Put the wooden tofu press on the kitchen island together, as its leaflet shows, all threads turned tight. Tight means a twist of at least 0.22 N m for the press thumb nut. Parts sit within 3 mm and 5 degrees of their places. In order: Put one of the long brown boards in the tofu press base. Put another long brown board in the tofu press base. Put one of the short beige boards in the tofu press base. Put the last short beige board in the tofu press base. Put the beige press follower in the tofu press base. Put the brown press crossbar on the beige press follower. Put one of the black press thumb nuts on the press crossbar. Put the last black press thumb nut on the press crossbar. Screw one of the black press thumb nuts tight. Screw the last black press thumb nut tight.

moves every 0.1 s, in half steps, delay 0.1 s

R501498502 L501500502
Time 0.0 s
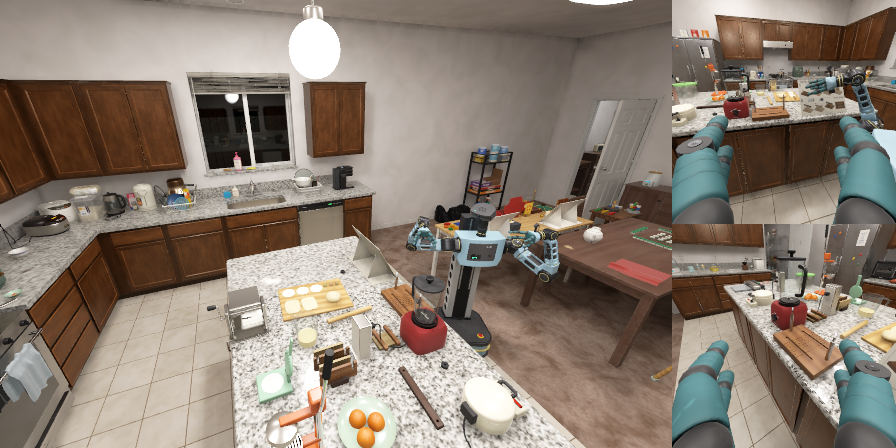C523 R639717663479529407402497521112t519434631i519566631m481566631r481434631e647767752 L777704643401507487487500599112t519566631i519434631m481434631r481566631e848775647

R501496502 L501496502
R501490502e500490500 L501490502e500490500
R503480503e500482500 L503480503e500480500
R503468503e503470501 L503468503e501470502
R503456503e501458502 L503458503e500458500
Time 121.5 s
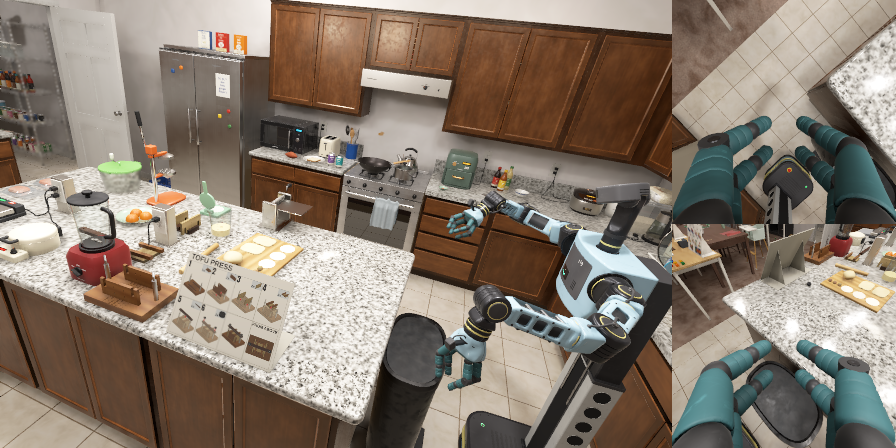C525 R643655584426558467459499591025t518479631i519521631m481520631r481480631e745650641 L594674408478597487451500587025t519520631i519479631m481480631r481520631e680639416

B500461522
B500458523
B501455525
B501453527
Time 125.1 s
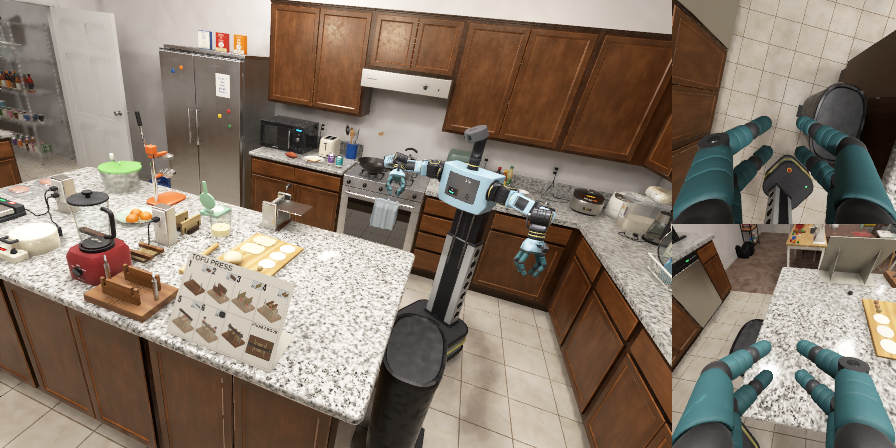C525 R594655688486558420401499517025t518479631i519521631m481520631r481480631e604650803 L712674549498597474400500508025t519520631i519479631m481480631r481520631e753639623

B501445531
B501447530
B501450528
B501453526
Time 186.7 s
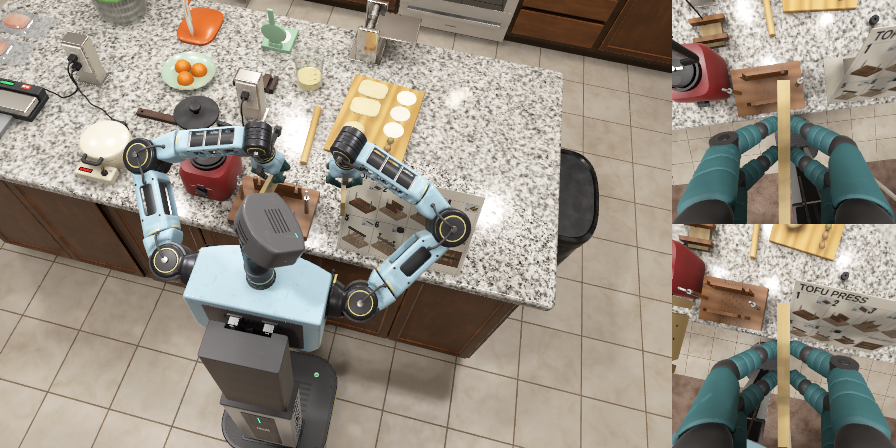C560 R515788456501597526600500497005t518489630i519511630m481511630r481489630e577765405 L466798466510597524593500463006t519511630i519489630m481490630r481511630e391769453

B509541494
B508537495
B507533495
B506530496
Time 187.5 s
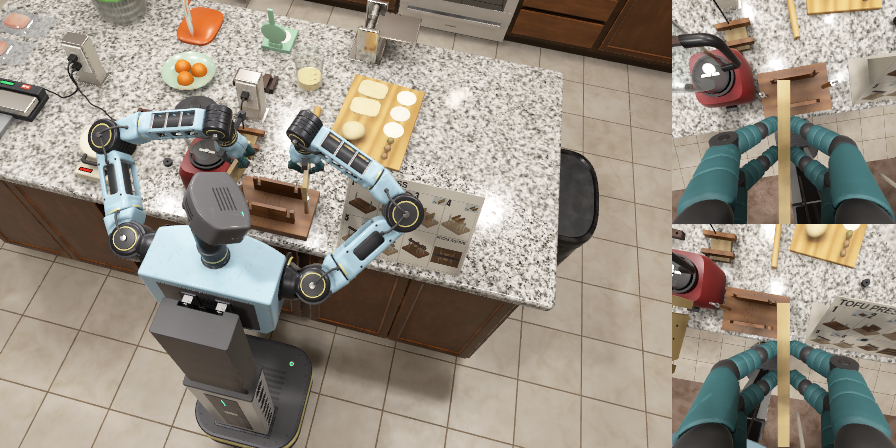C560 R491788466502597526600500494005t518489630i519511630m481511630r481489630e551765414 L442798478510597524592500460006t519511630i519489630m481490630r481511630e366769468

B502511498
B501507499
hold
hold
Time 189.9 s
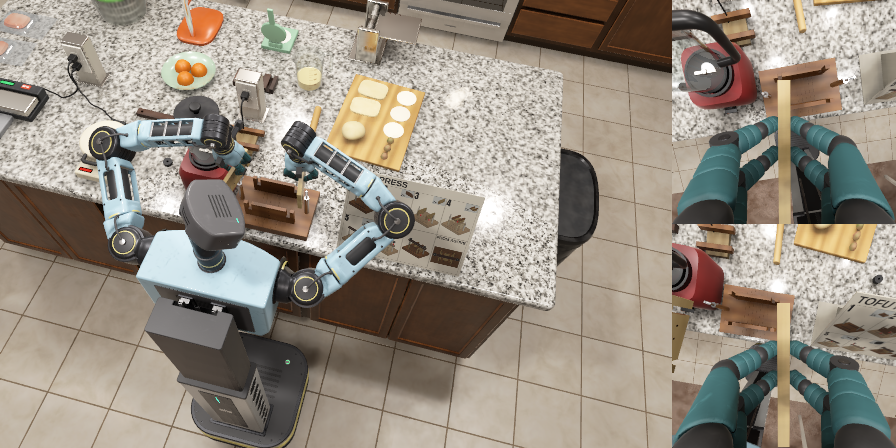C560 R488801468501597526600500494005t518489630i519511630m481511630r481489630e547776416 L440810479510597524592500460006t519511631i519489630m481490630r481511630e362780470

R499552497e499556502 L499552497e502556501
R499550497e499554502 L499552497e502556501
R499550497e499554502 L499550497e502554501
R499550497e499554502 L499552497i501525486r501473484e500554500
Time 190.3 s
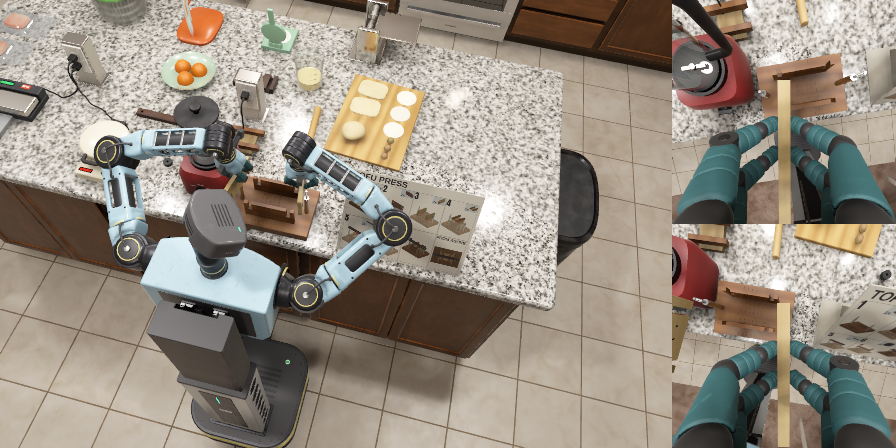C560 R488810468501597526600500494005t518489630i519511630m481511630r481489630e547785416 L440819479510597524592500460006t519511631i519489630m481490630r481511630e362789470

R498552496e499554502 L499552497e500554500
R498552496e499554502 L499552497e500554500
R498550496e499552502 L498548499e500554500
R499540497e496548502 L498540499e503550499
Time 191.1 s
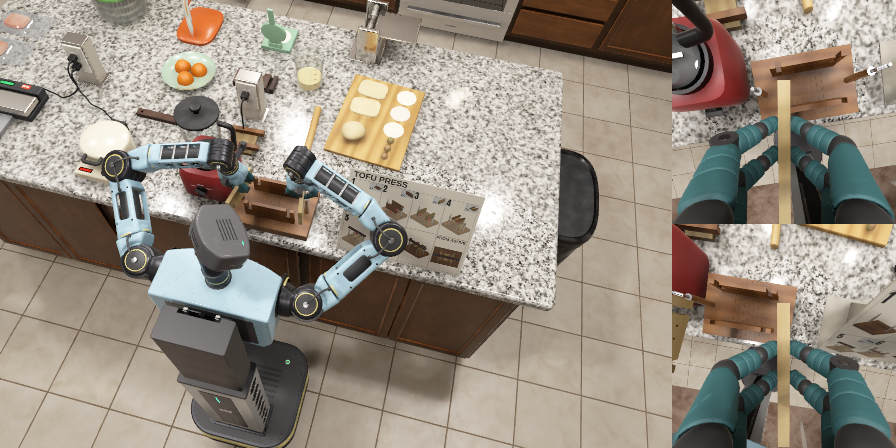C560 R488823468501597526600500494005t518489630i519511630m481511630r481489630e546800416 L440832479510597524592500460006t519511631i519489630m481490630r481511630e362804470

hold
R499500497
hold
L503500499500498500500
L515504502500494500500
L530508509501488498500
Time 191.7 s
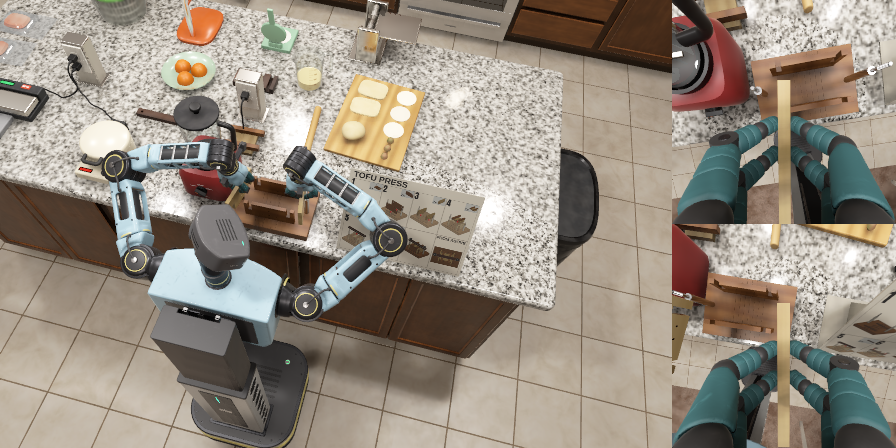C560 R488823468501597526600500494005t518489630i519511630m481511630r481489630e546800416 L440833479510597524592500460006t519511631i519489630m481490630r481511630e362804470

L540516523501484498500
L541524540501480498500
L528530560501482498500
L512534574503486499500
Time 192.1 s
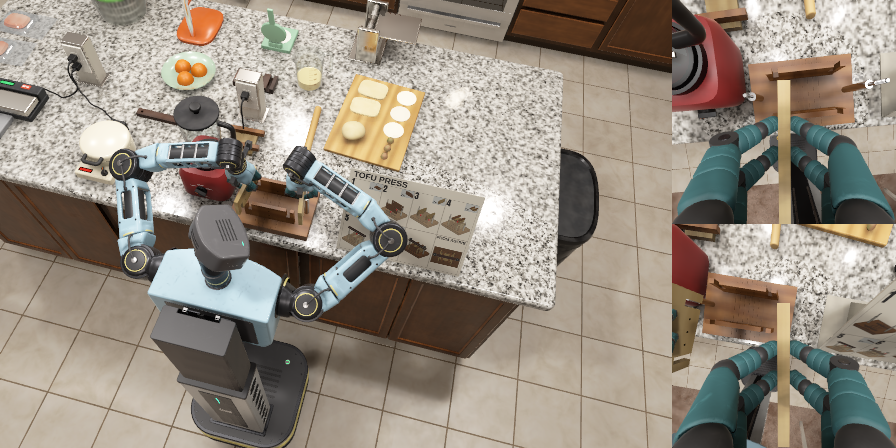C560 R488823467502597526600500494005t518489630i519511630m481511630r481489630e546800416 L446835484508597524595500469006t519511631i519489630m481490630r481511630e369805472

L500538578503490499500
L493540571503494499500
L494542551501496498500
L494544532
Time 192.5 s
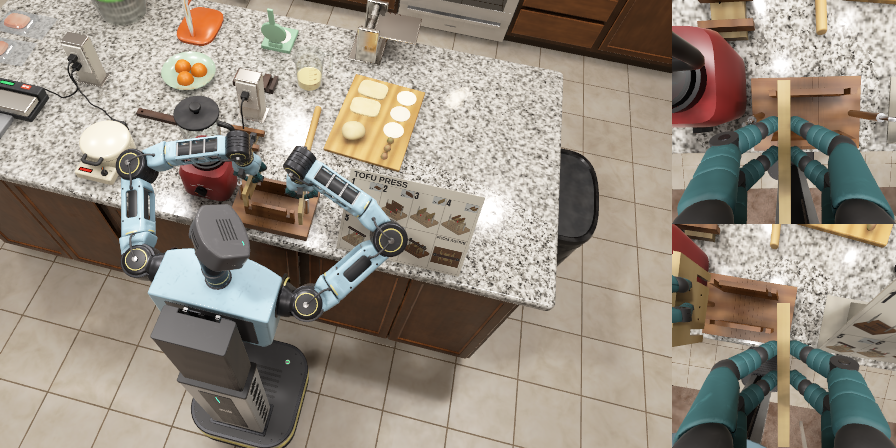C560 R488823468501597526600500494005t518489630i519511630m481511630r481489630e546800416 L447841495507597525597500474006t519511631i519489630m481490630r481511630e370807473

L496538514
L497530505
L498518499i501525486m501527483r501473484
hold
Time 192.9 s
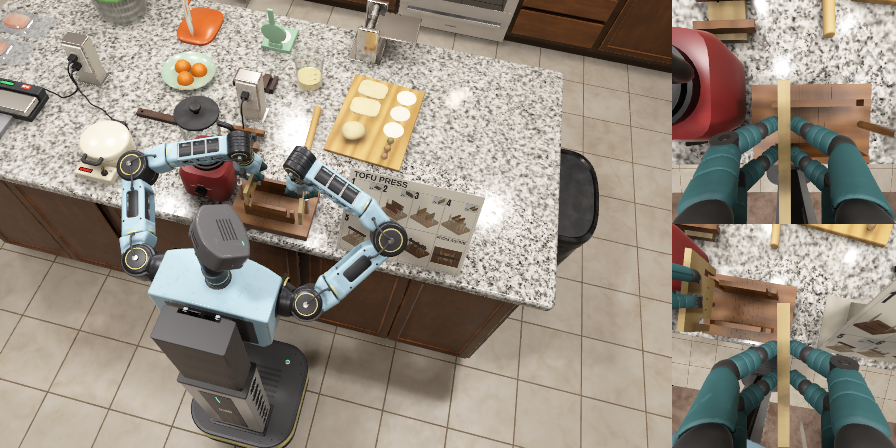C560 R488823468501597526600500494005t518489630i519511630m481511630r481489630e546800416 L447847499507596525597500475006t519511631i519489630m481490630r481511630e369811474

hold
hold
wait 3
L497504498502498501500
L496510495
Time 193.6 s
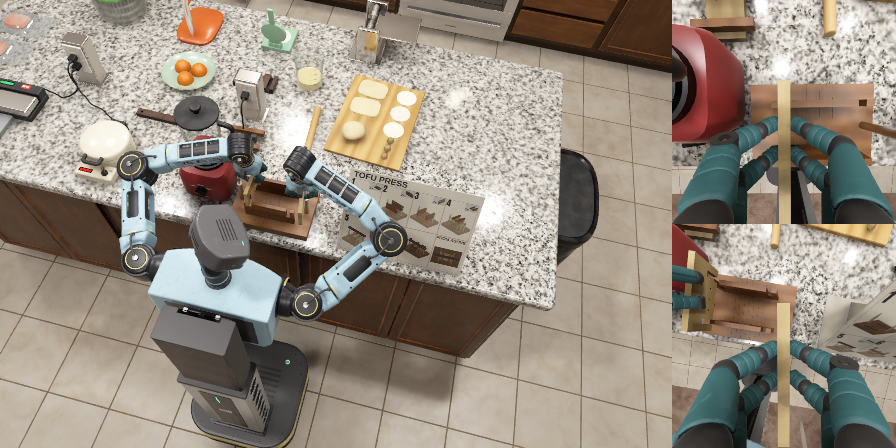C560 R488823468501597526600500494005t518489630i519511630m481511630r481489630e546800416 L447849499507596526597499475006t519511631i519489630m481490630r481511630e369811474

L498512496
L498510496
L498508499
L498508499
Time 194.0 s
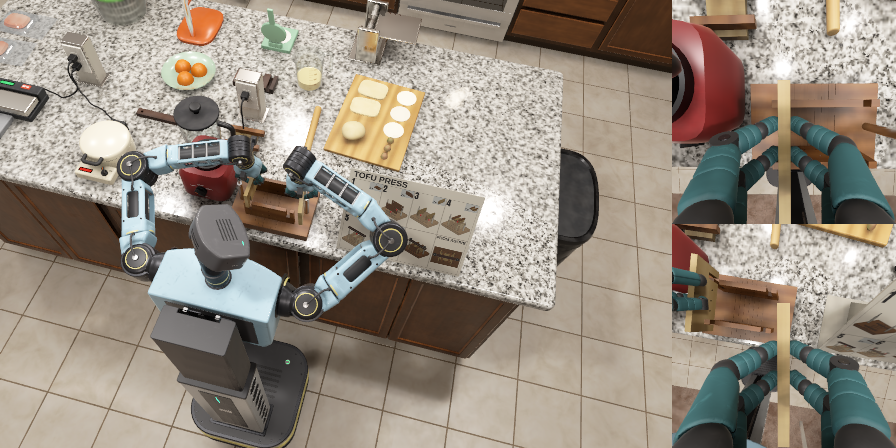C560 R488823468501597526600500494005t518489630i519511630m481511630r481489630e546800416 L446851499506596526597500476006t519511631i519489630m481490630r481511630e368812474

L499510497
L499514497
L498520496
L498524496
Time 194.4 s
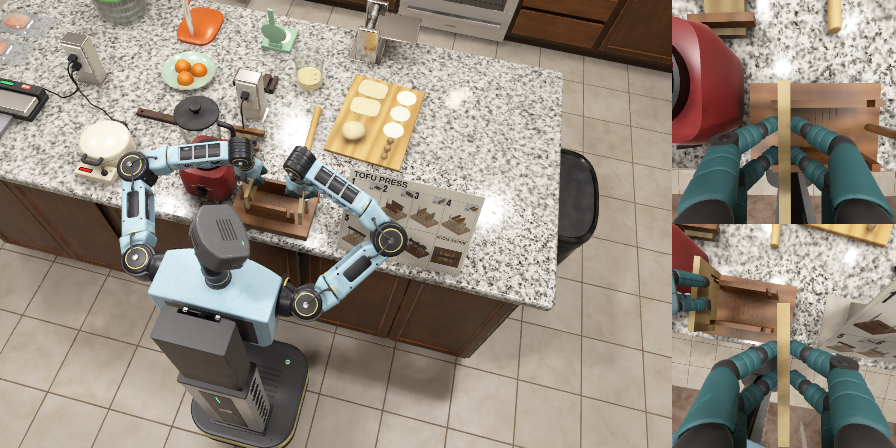C560 R488823467501597526600500494005t518489630i519511630m481511630r481489630e546800416 L446853499506596526597500476006t519511631i519489630m481490630r481511630e368813474

L498526496
L498526499
L498522499
L499518497
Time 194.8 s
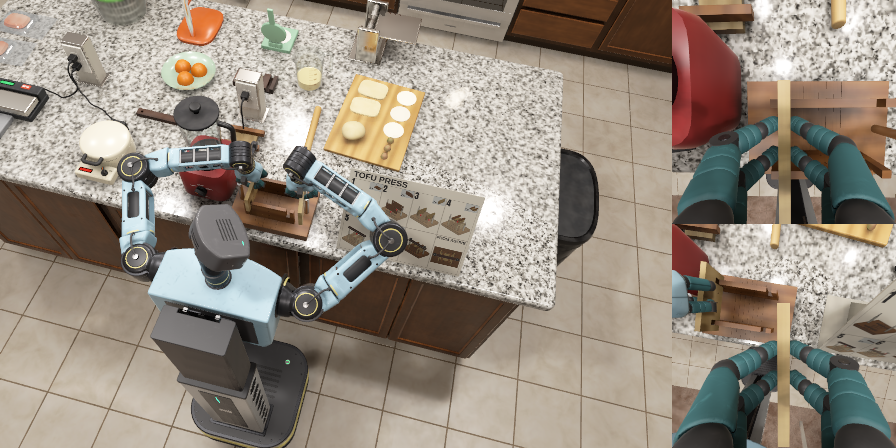C560 R488823468501597526600500494005t518489630i519511630m481511630r481489630e546800416 L446857499506596526597500476006t519511631i519489630m481490630r481511630e368815474

L499514497
L499512497
L498510499
L498510499
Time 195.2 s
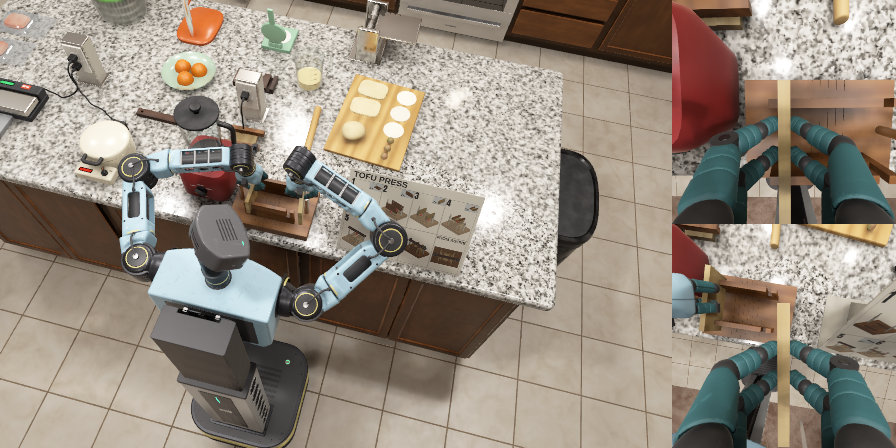C560 R488823467501597526600500494005t518489630i519511630m481511630r481489630e546800416 L446860499506596526597500476006t519511631i519489630m481490630r481511630e368816474

L498508499
hold
hold
hold
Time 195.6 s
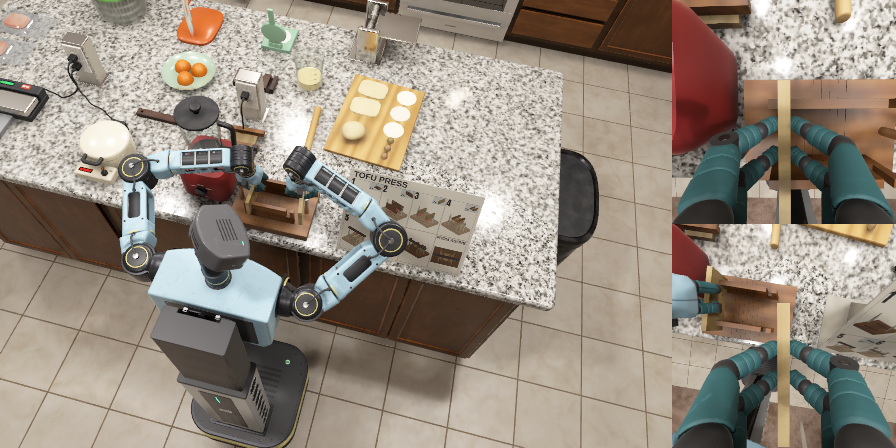C560 R488823468501597526600500494005t518489630i519511630m481511630r481489630e546800416 L446861499506596526597500476006t519511631i519489630m481490630r481511630e367817475

L498516496
L498532496
L499540497
L498538499t500485493i501525486m501527483r501473484
L498526499
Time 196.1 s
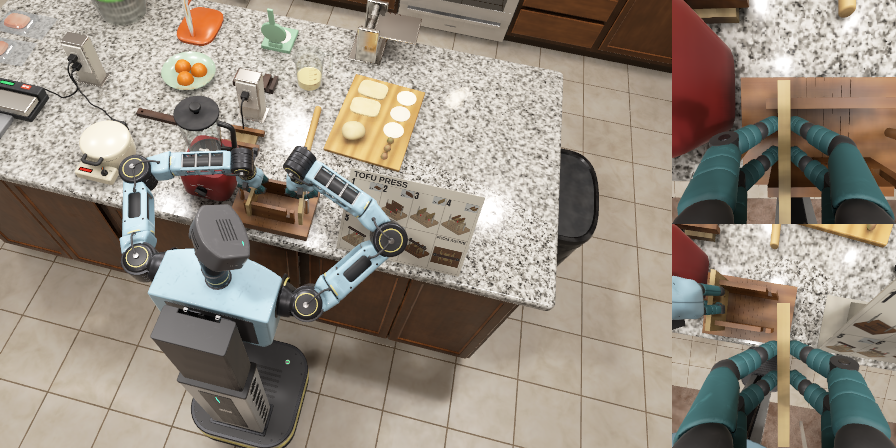C560 R488823468501597526600500494005t518489630i519511630m481511630r481489630e546800416 L446866499506596526597500476006t519511631i519489630m481490630r481511630e367819475

hold
L498502496
Lt500488495i501520490m501522488r501479489
L498500499t500496499i500507498m500508497r500492497
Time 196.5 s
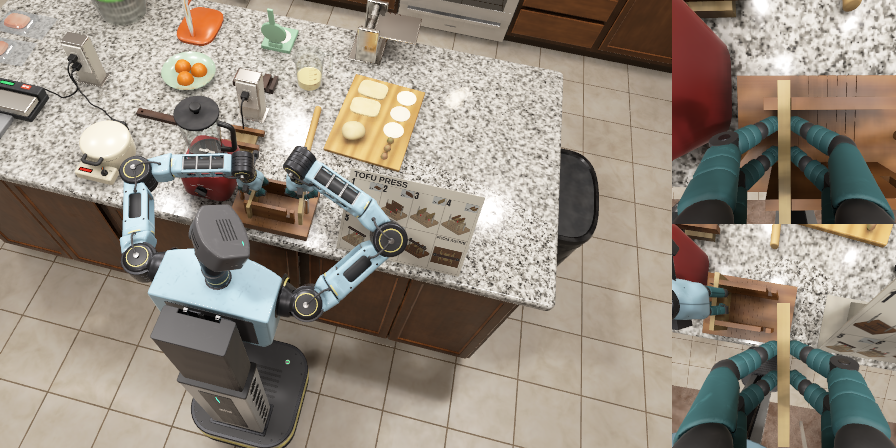C560 R488823467501597526600500494005t518489630i519511630m481511630r481489630e546800416 L446868499506596526597500476007t519511631i519489631m481489631r481512630e367820475

L498500499t500501500i500499500m500499500r500501500
Lt500503500i500497500m500497500r500503500
Lt500505500i500495500m500495500r500505500
Lt500507500i500494500m500493500r500507500
Lt500505500m500493500
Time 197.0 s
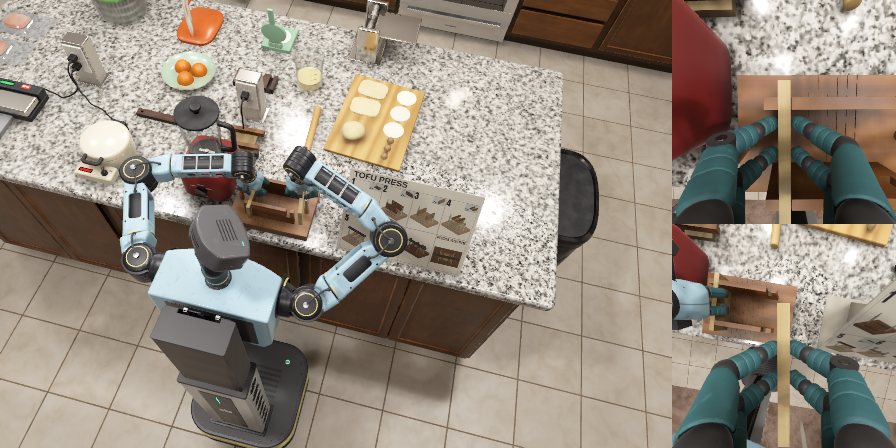C560 R488823468501597526600500494005t518489630i519511630m481511630r481489630e546800416 L446869499506596526597500476014t519515631i519485631m481486631r481516630e367820475

Lm500493500r500502500
Lm500494500
hold
hold
L498480499r500500501
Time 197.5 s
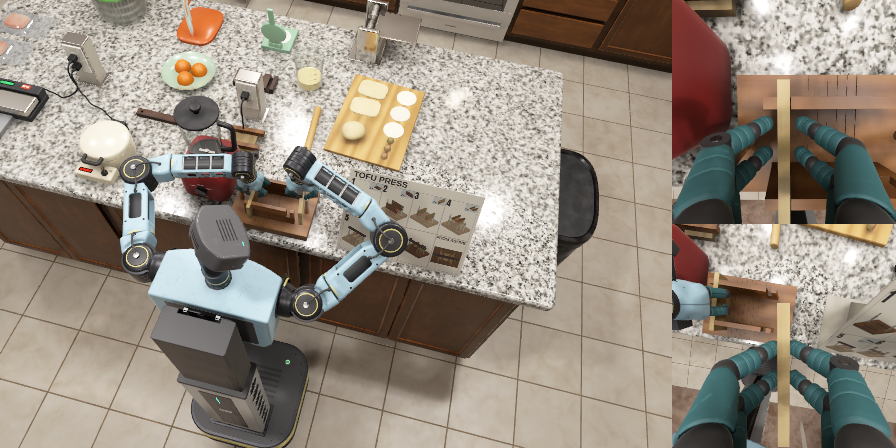C560 R488823467501597526600500494005t518489630i519511630m481511630r481489630e546800416 L446869499506596526597500476022t519519631i519481631m481479631r481519631e367820475

R496498500 L498460499m500498501
R486502510500502500500 L498436499m500499501
R476508523500504500500 L497420498501500498500m500500501
R462514538500506500500 L495402492504504498500m500502500e501454491
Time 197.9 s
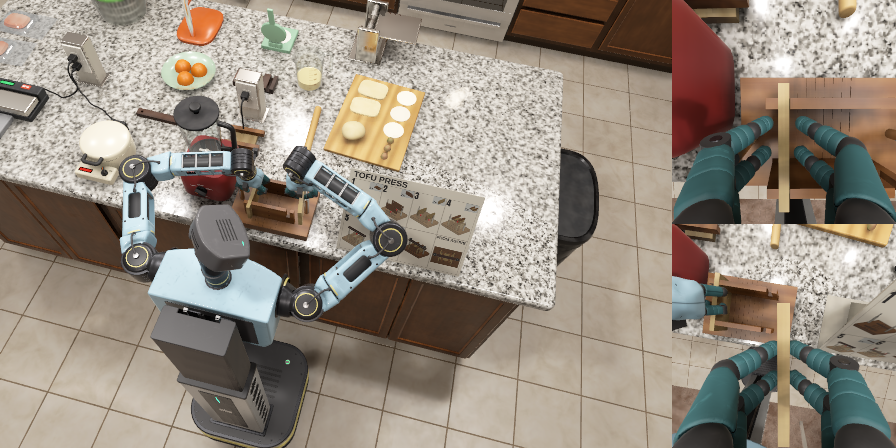C560 R488823468501597526600500494005t518489630i519511630m481511630r481489630e546800416 L446864499506596526597500476022t519519631i519481631m481478631r481519631e367818475

R452518550500508500500 L491390485508508495500m500503500
R443524561500510500500 L486382470514516490500
R442532570500512500500 L479382458520524487500
R457550572500514500500 L475386449524528484500
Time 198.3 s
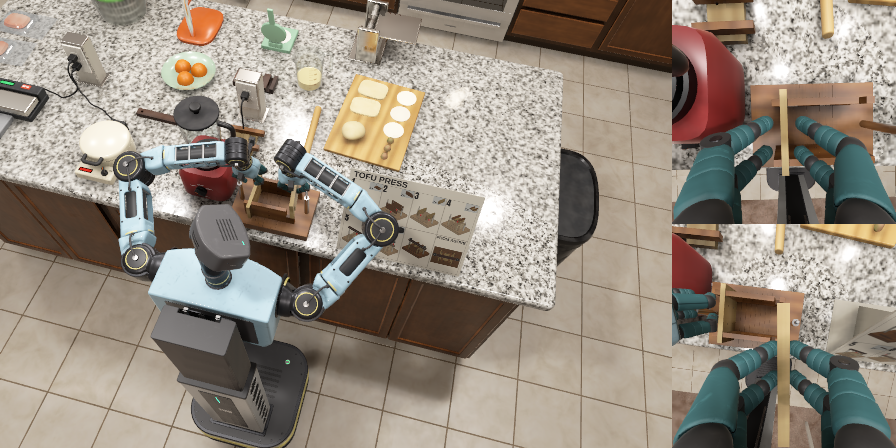C560 R481826476503597525599500489005t518489630i519511630m481511630r481489630e540799424 L446846497510595530596498472022t519519631i519481631m481480631r481519631e365810473

R478566569502514501500 L473390445527532484500t500506500i500494500m500495500r500506500
R501576558503512499500 L473396445528532482500
R517576541503510499500 L475400446531534481500
R520570524503508499500 L472406451529534480500
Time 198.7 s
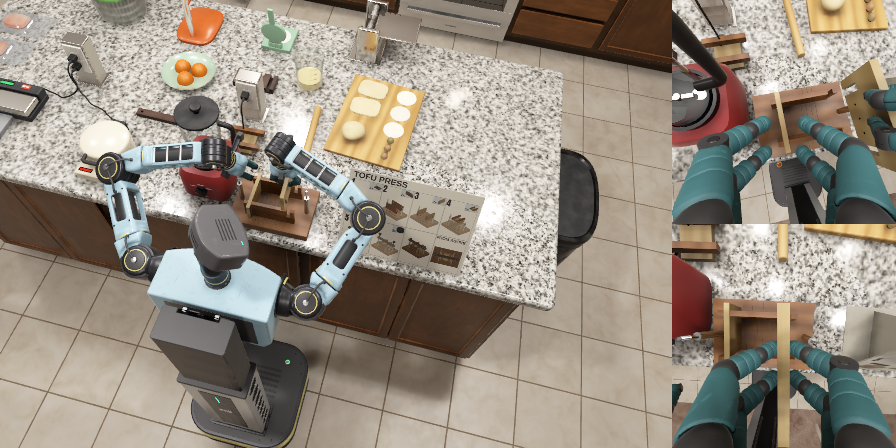C560 R476837489505597524598500481005t518489630i519511630m481511630r481489630e534803431 L441826488527587542589494454032t519524631i519477631m481477631r481524632e354805467

R516560512 L467414458529534480500
R507546504502502501500 L460424466528534482500
R503534499 L456434477528534482500
R501520498 L452448486527532484500
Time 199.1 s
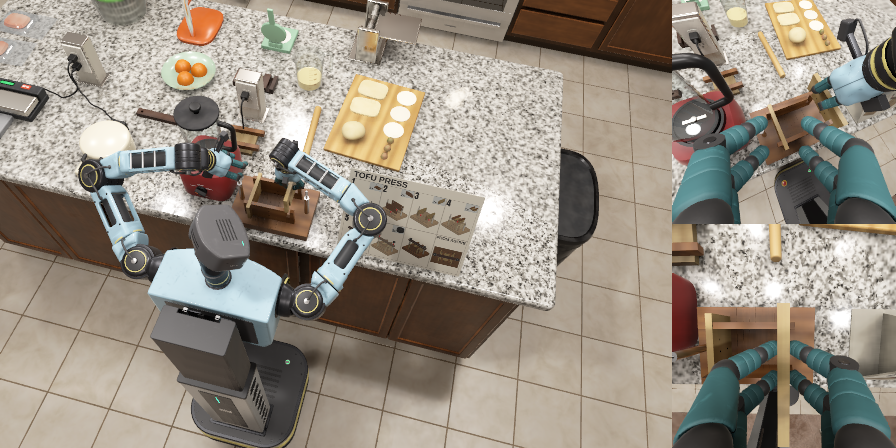C560 R479846491506597525598500478005t518489630i519511630m481511630r481489630e535807432 L437813483543576548579494439034t519525631i519475631m481476631r481525632e346805463

L453462496526528485500
L457472501523524486500
R499500497 L463480503519522488500
L468484501515518491500
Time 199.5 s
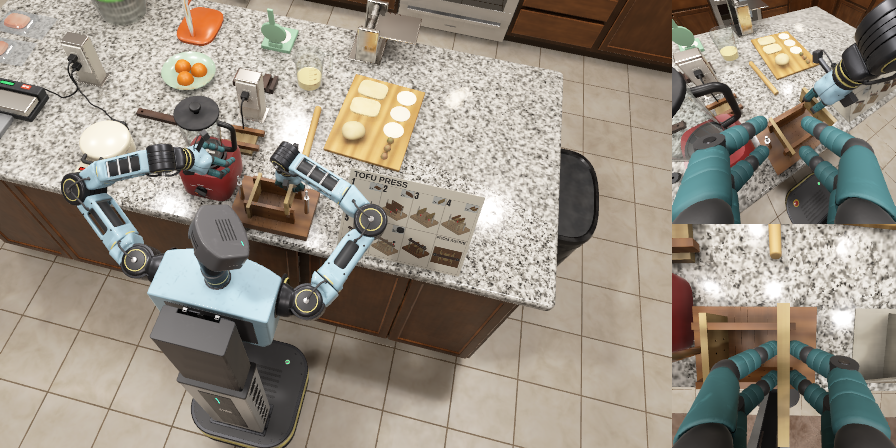C560 R479849491505597525598500478005t518489630i519511630m481511630r481489630e536808432 L429805482558565550567498426034t519525631i519475631m481475631r481525632e334811456

L476488501511512493500
L486492500508508495500
hold
hold
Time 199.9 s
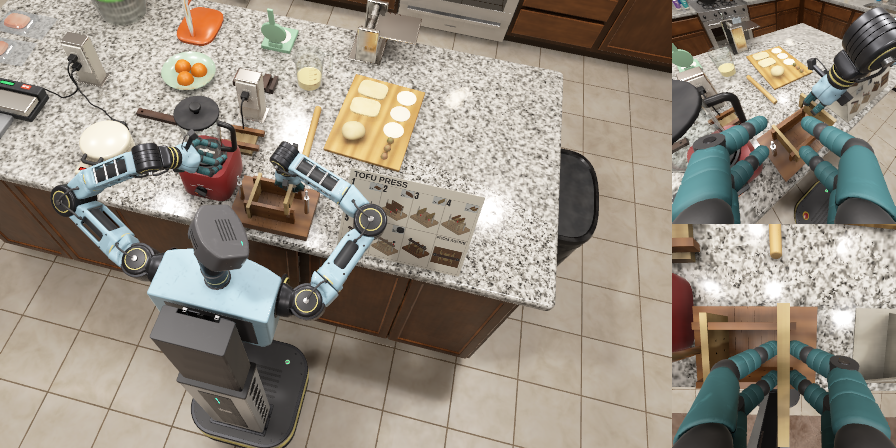C560 R479849491505597525598500478005t518489630i519511630m481511630r481489630e536808432 L425803482565558549560500420034t519525631i519475631m481475631r481525632e327815450

hold
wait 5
R504498498
L502498497
hold
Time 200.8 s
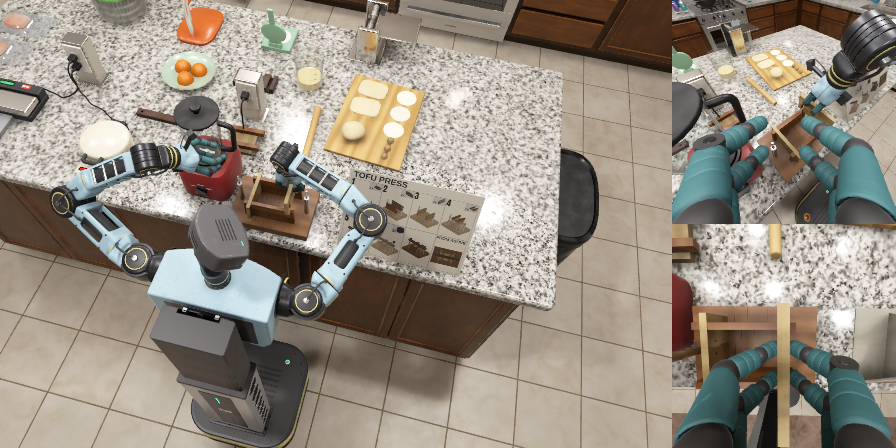C560 R479849491505597525598500478005t518489630i519511630m481511630r481489630e536808432 L425803482566557549560501420034t519525631i519475631m481475631r481525632e327816450

hold
L502500497
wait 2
R498502499501500503500
R498504499
R498508499501500503500
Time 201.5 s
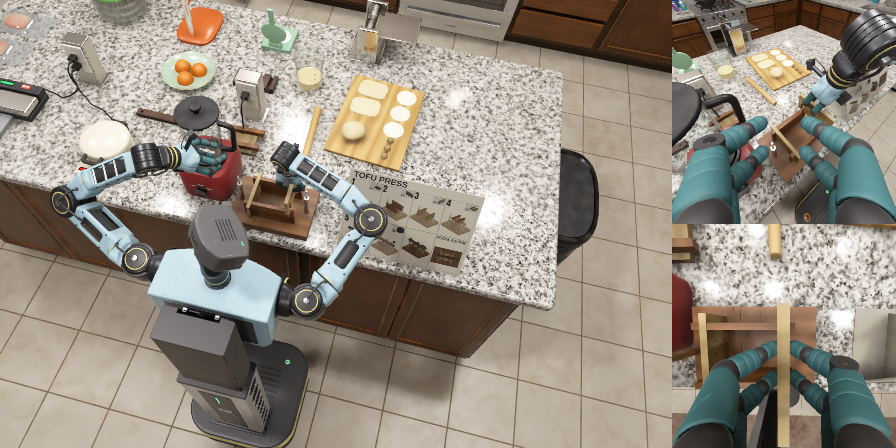C560 R479849491505597525598501478005t518489630i519511630m481511630r481489630e536808432 L425803482566557549560501420034t519525631i519475631m481475631r481525632e327816450

R499508497
hold
hold
hold
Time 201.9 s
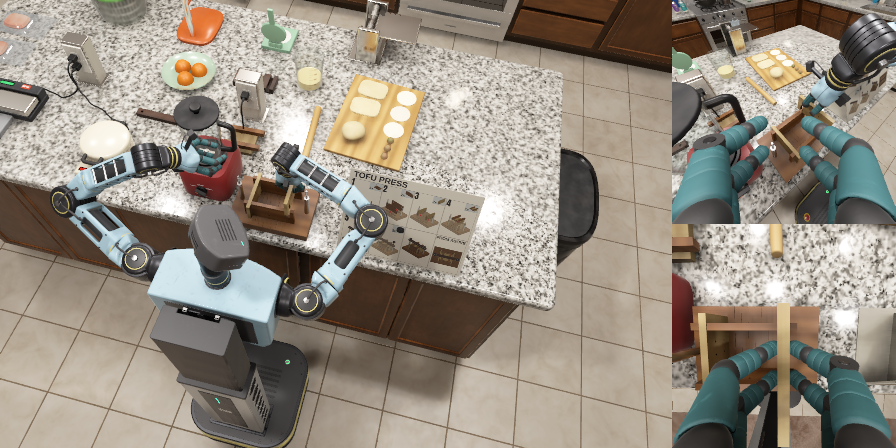C560 R479850491504597525598502478005t518489630i519511630m481511630r481489630e536809432 L425803482566557549560501420034t519525631i519475631m481475631r481525632e327816450

hold
R501500498
R501504498
R502506497
R500508496
R500510496
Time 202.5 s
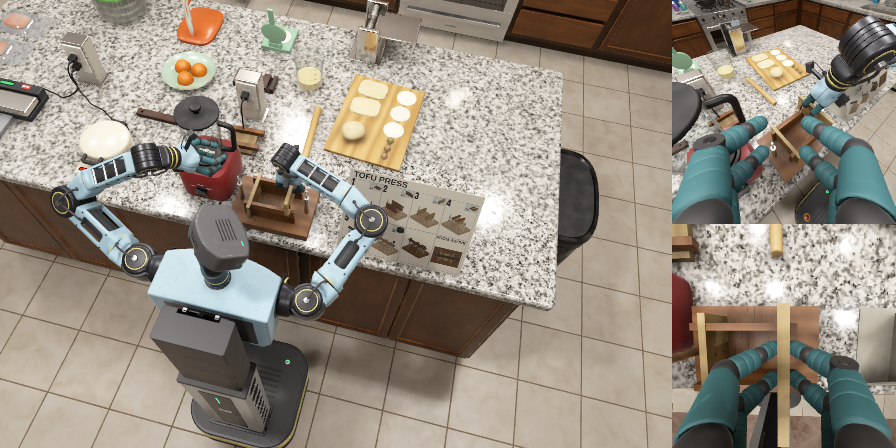C560 R479851492504597525598502478005t518489630i519511630m481511630r481489630e537809432 L425803482566557549560501420034t519525631i519475631m481475631r481525632e327816450

R501514498
R501520498
R501526498e503506499
R501528498e503506499 Le498496496
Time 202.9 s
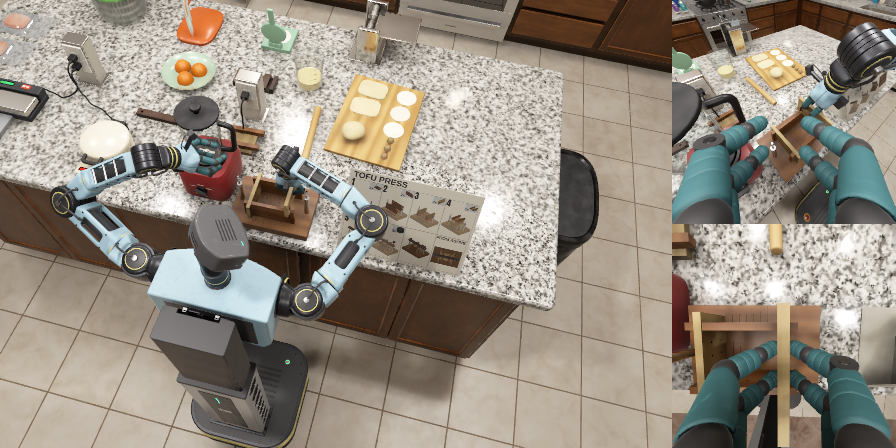C560 R479854491504597525598501478005t518489630i519511630m481511630r481489630e537811432 L425803482566557549560501420034t519525631i519475631m481475631r481525632e327816450

R502526497
R500522496
R500516496
R499512497
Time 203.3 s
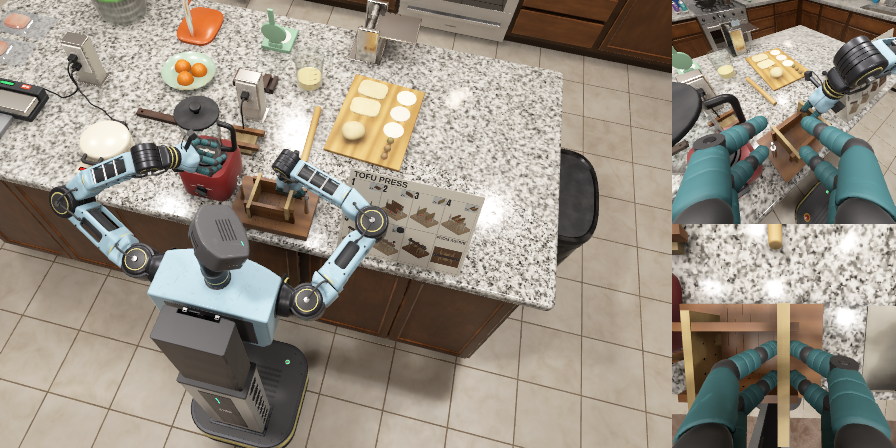C560 R479858491504597525598501478005t518489630i519511630m481511630r481489630e537811432 L425803482566557549560501420034t519525631i519475631m481475631r481525632e327815450

R501512498
R501512498
R501510498
R501508498
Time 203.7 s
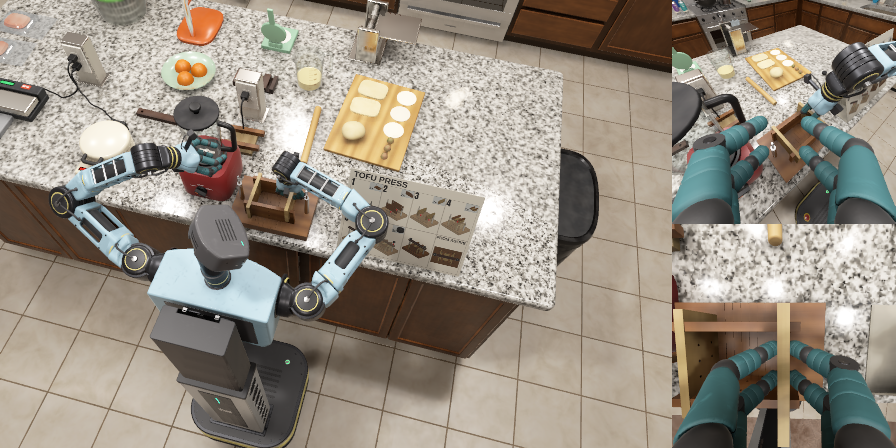C560 R479860491504597525598501478005t518489630i519511630m481511630r481489630e538812432 L425803482566557549560501420034t519525631i519475631m481475631r481525632e327815450

hold
hold
R500500496
hold
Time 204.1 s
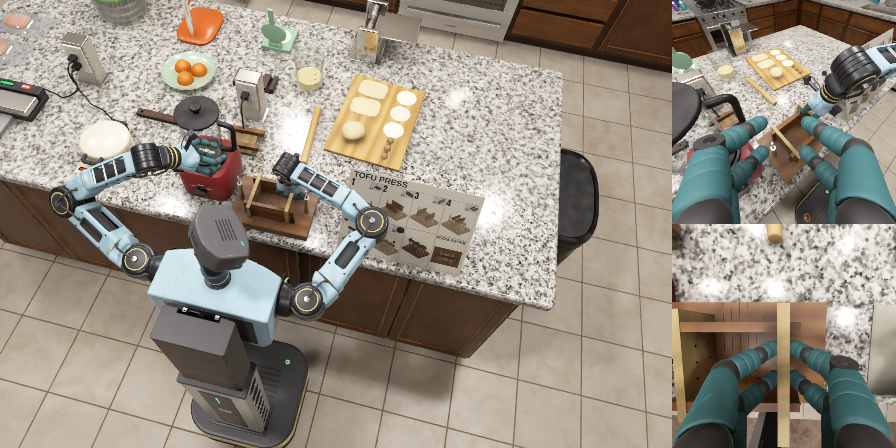C560 R479862492504597525598501478005t518489630i519511630m481511630r481489630e538813432 L425803482566557549560501420034t519525631i519475631m481475631r481525632e327815450

hold
hold
R501514498
R501530498
R501540498
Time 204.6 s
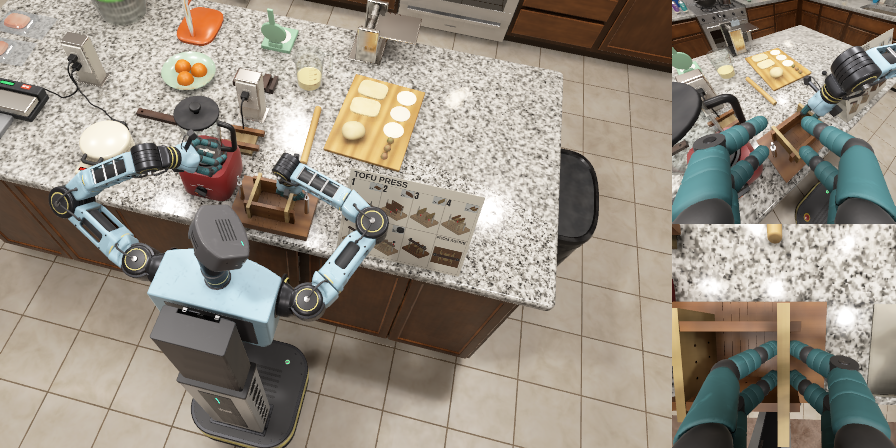C560 R479862491504597525598502478005t518489630i519511630m481511630r481489630e538813432 L425803482566557549560501420034t519525631i519475631m481475631r481525632e327815450

R501538498
R499526497
hold
R500502496
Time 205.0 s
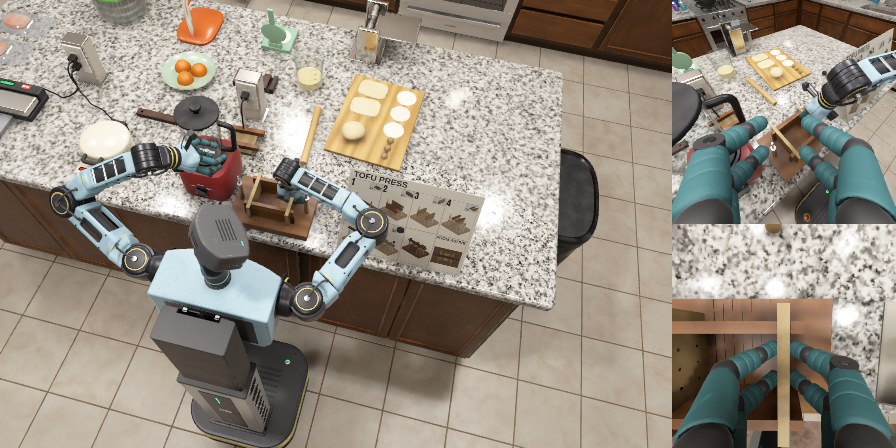C560 R479869492504597525598501478005t518489630i519511630m481511630r481489630e538816432 L425803482566557549560501420034t519525631i519475631m481475631r481525632e327815450

Rt500514494i500478488m500476486r500523487
Rt500505499i500492497m500491497r500508497
Rt500499500i500501500m500501500r500499500
Rt500497500i500503500m500503500r500497500
Rt500495500i500505500m500505500r500495500
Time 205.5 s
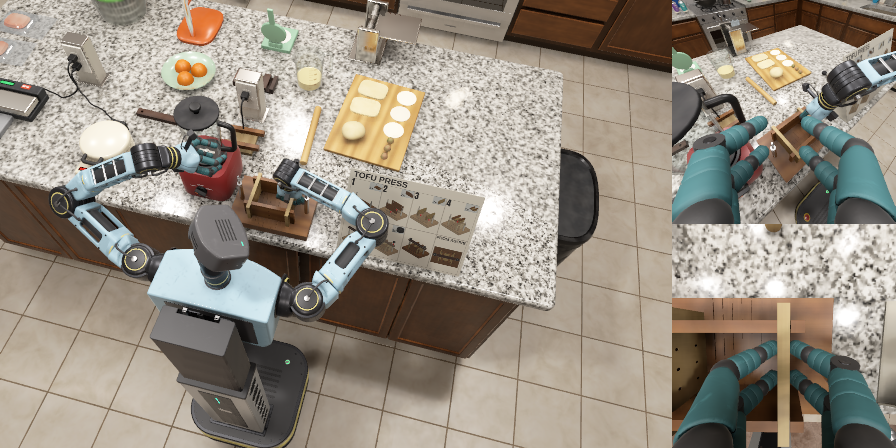C560 R479869491504597525598502478009t518488631i519513631m481512631r481487630e538816432 L425803482566557549560501420034t519525631i519475631m481475631r481525632e327815450

R501500498t500494500i500506500m500506500r500494500
hold
Rm500505500
hold
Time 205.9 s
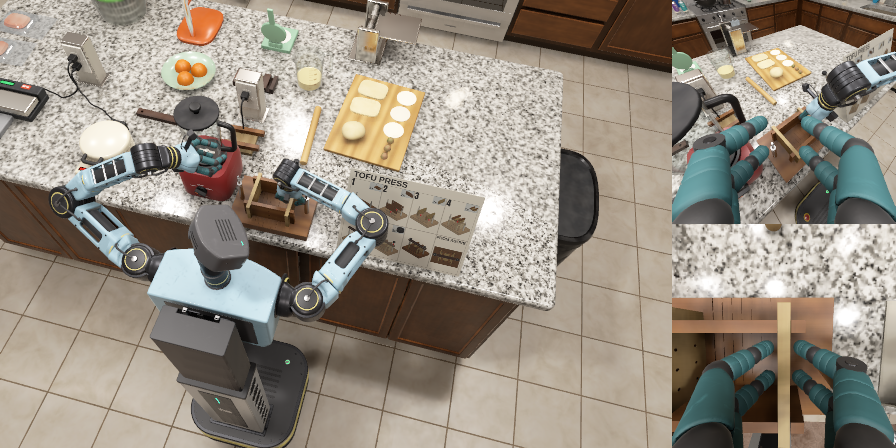C560 R479869491504597525598501478020t518482631i519518631m481517631r481482630e538816432 L425803482566557549560501420034t519525631i519475631m481475631r481525632e327815450

Rm500503500
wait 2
R501482498
R502464497
R502442497m500501501r500500501
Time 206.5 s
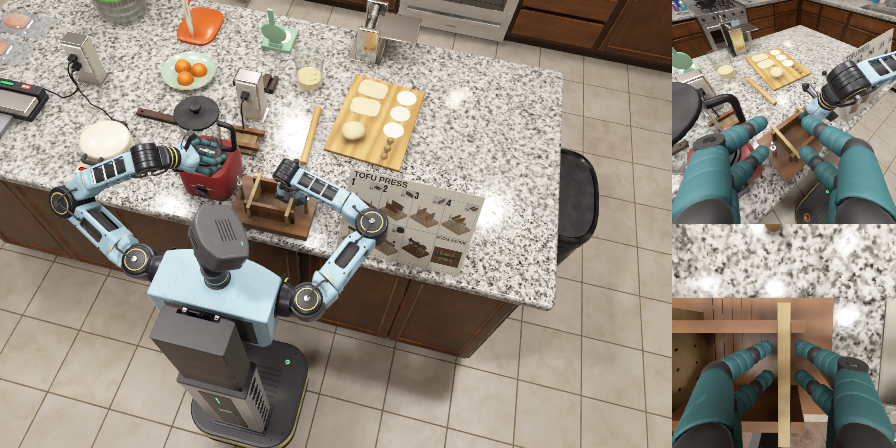C560 R479868491504597525598501478022t518481631i519519631m481520631r481481631e538816432 L425803482566557549560501420034t519525631i519475631m481475631r481525632e327815450

R502428497m500500501
R502412494504498500500m500499500
R502400489510498499500
R508392476518496497500
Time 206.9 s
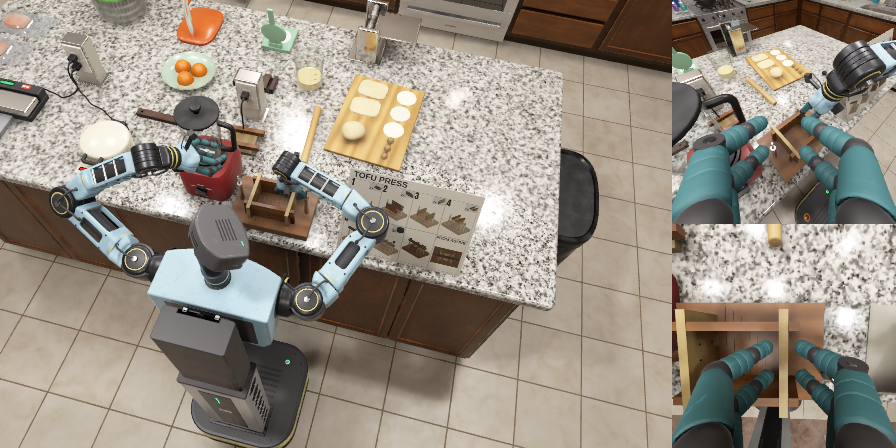C560 R479857491504597526598502479022t518481631i519519631m481521631r481481631e538812431 L425803482566557549560501420034t519525631i519475631m481475631r481525632e327815450

R512388465528494497500m500499500
R515394457536492495500e532458449
R517402454540492492500t500494500i500506500m500506500r500494499
R518410452543492492500t500482500i500518500m500518500r500482499
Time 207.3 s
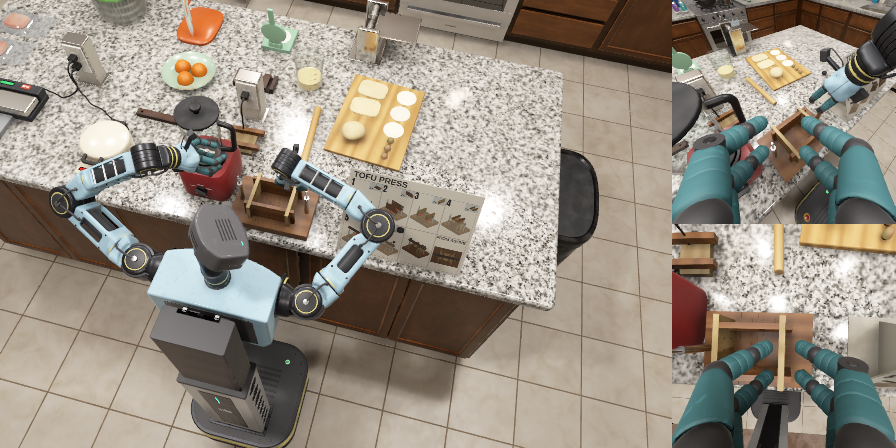C560 R480839487504592539598503482022t518481631i519519631m481519631r481481631e541805425 L425803482566557549560500420034t519525631i519475631m481475631r481525632e327815450

R519412451543492492500t500471500i500529500m500529500r500471500
R519414451542492493500t500464500i500537500m500536500r500463500
R519414451542492493500t500475500i500530500m500530499r500470500
R519416451539492494500t500484499m500519499
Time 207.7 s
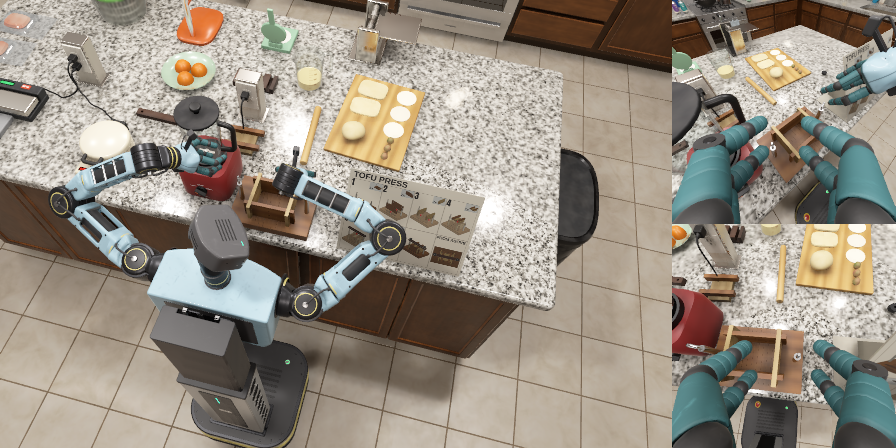C560 R483824480506579561599502487075t518453632i519544632m481544632r481456632e547801416 L425803482566557549560500420034t519525631i519475631m481475631r481525632e327815449

R519420451535494494500
R517430451528494494500
R513440456522496495500
R512452463517496496500
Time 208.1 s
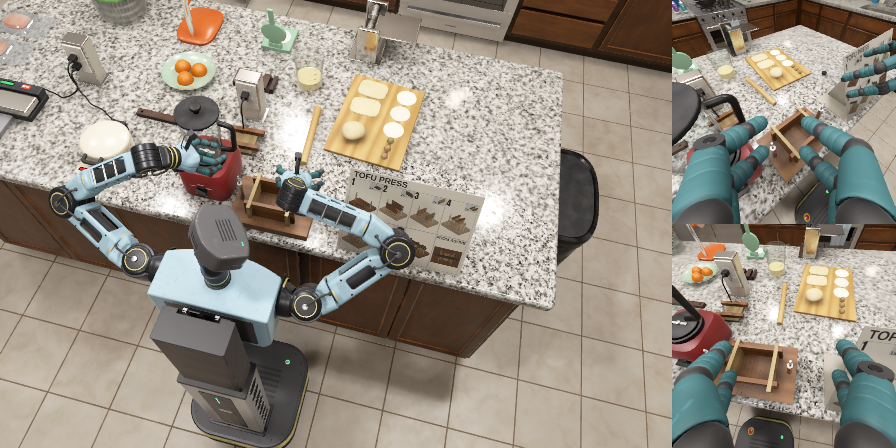C560 R486811473505565576600501492109t518438631i519563631m481563631r481437631e551799407 L425803482566557549560501420034t519525631i519475631m481475631r481525632e327815450

R509462470513498499500
R506476480
hold
hold
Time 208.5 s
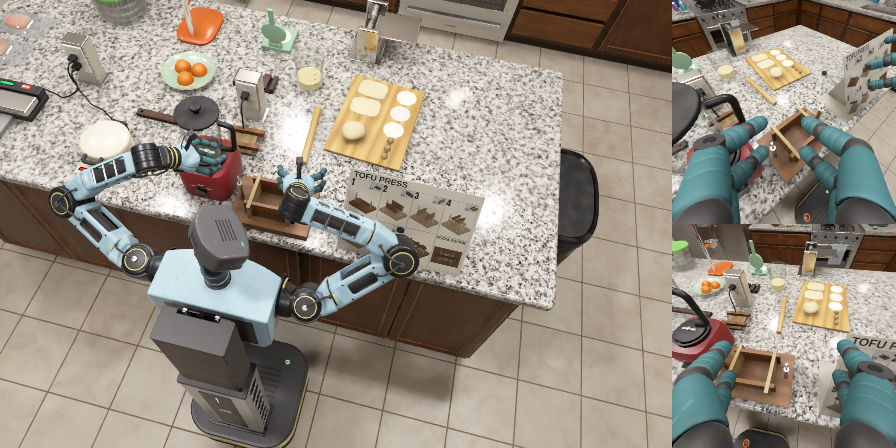C560 R488804468505558581600500494109t518437631i519563631m481563631r481437631e553799402 L425803482566557549560501420034t519525631i519475631m481475631r481525632e327815450

hold
R501498498
B500500505
B500500515
B500501526
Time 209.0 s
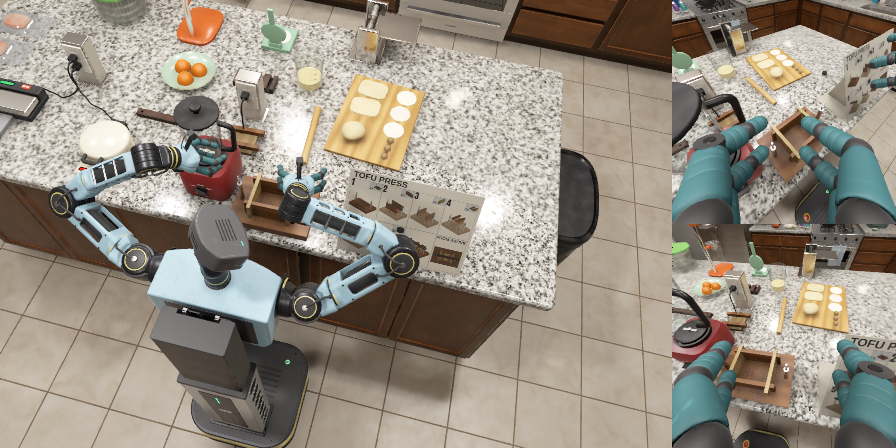C560 R488803468505558582600500494109t518437631i519563631m481563631r481437631e553799402 L425803482565557549560501420034t519525631i519475631m481475631r481525632e326815449

L497498498498500499500 B500501535
B500501544
B501502554
B501502562
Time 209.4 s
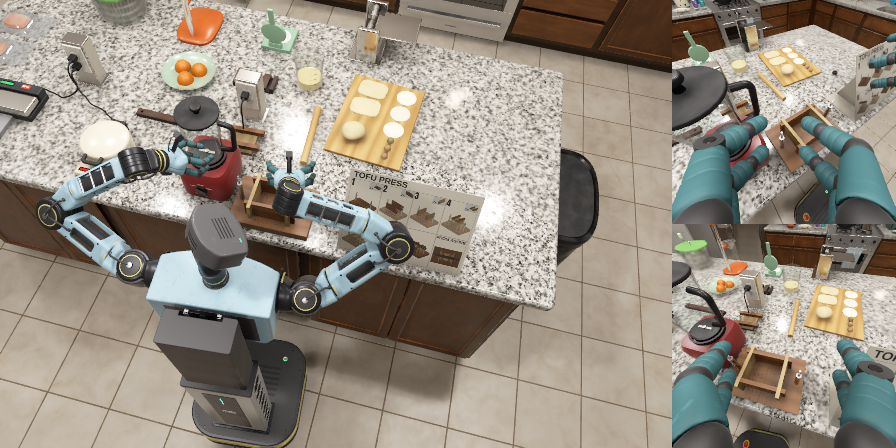C560 R478803473496558582600500504109t518437631i519563631m481563631r481437631e550799414 L414803481560557555568500427034t519525631i519475631m481475631r481525632e319815438

B500502568
B500502572
B501502576
B501502579
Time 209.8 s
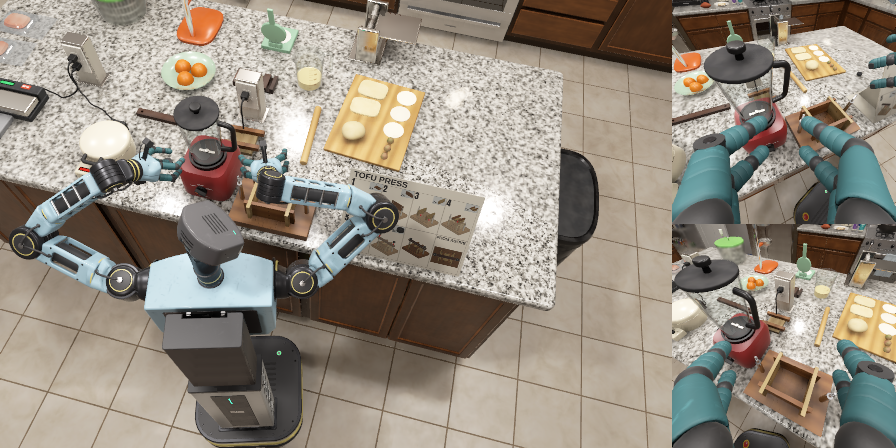C560 R457803480480558579597500524109t518437631i519563631m481563631r481437631e539799437 L393803475548558566581500441034t519525631i519475631m481475631r481525632e309815414

B500503581
L501500498 B500503581
B500502578
B500502575
